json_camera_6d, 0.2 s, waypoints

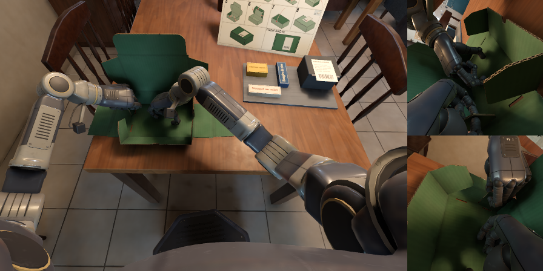R -142 -54 691, -3 57 82, -93 -32 19, 33, tips 15 13 112, 15 79 113, 6 44 74, -10 40 66, -21 39 60. L -258 -100 681, 2 9 100, -99 13 1, 0, tips 17 -36 106, 20 -49 107, 7 -46 63, -10 -43 56, -22 -41 51. Base. Head -9 60. Camera 1339, 0 -49 -87
{"right": {"position": [-0.142, -0.054, 0.691], "rotation": [-0.374, 0.757, -0.536, -0.927, -0.323, 0.190], "gripper": 0.033, "thumb": [0.015, 0.013, 0.112], "index": [0.015, 0.079, 0.113], "middle": [0.006, 0.044, 0.074], "ring": [-0.010, 0.040, 0.066], "little": [-0.021, 0.039, 0.060]}, "left": {"position": [-0.258, -0.100, 0.681], "rotation": [0.130, 0.987, -0.096, -0.991, 0.131, 0.010], "gripper": 0.000, "thumb": [0.017, -0.036, 0.106], "index": [0.020, -0.049, 0.107], "middle": [0.007, -0.046, 0.063], "ring": [-0.010, -0.043, 0.056], "little": [-0.022, -0.041, 0.051]}, "base": [0.000, 0.000, 0.000], "head": [-0.160, 1.052]}

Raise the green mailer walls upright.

{"right": {"position": [-0.139, -0.056, 0.683], "rotation": [-0.374, 0.757, -0.536, -0.927, -0.319, 0.196], "gripper": 0.046, "thumb": [0.014, 0.005, 0.119], "index": [0.015, 0.090, 0.122], "middle": [0.006, 0.044, 0.074], "ring": [-0.010, 0.040, 0.066], "little": [-0.021, 0.039, 0.060]}, "left": {"position": [-0.258, -0.093, 0.690], "rotation": [0.132, 0.986, -0.103, -0.991, 0.133, 0.004], "gripper": 0.001, "thumb": [0.020, -0.050, 0.098], "index": [0.022, -0.035, 0.097], "middle": [0.007, -0.046, 0.063], "ring": [-0.010, -0.043, 0.056], "little": [-0.022, -0.042, 0.051]}, "base": [0.000, 0.000, -0.001], "head": [-0.157, 1.043]}
